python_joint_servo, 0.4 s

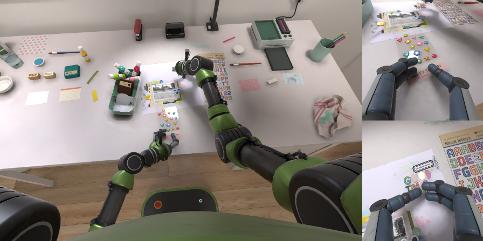R joints -10 25 69 34 -54 85, 753 -82 774, 58 -10 -81, -16 -99 0, 2, tips 0 -10 129, 12 7 130, -12 11 130. L joints -20 -29 116 57 -49 44, 409 26 763, 78 -28 -57, -34 -94 -1, 20, tips 0 19 145, 12 -18 146, -12 -18 147. Torso joints 548. Camera 93 -5 1533, 44 -4 -90, -8 -100 0
right.servo_j([-0.169, 0.445, 1.202, 0.600, -0.944, 1.487])
right.gripper.move(0.002)
right.move_thumb(0.000, -0.010, 0.129)
right.move_index(0.012, 0.007, 0.130)
right.move_middle(-0.012, 0.011, 0.130)
left.servo_j([-0.357, -0.508, 2.033, 0.998, -0.853, 0.775])
left.gripper.move(0.020)
left.move_thumb(0.000, 0.019, 0.145)
left.move_index(0.012, -0.018, 0.146)
left.move_middle(-0.012, -0.018, 0.147)
torso.move(0.548)

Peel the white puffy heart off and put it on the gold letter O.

right.servo_j([-0.157, 0.539, 1.023, 0.647, -0.883, 1.413])
right.gripper.move(0.000)
right.move_thumb(0.000, -0.008, 0.129)
right.move_middle(-0.012, 0.009, 0.129)
left.servo_j([-0.350, -0.504, 2.018, 1.008, -0.859, 0.768])
left.gripper.move(0.023)
left.move_thumb(0.000, 0.020, 0.145)
left.move_index(0.012, -0.017, 0.146)
left.move_middle(-0.012, -0.024, 0.149)
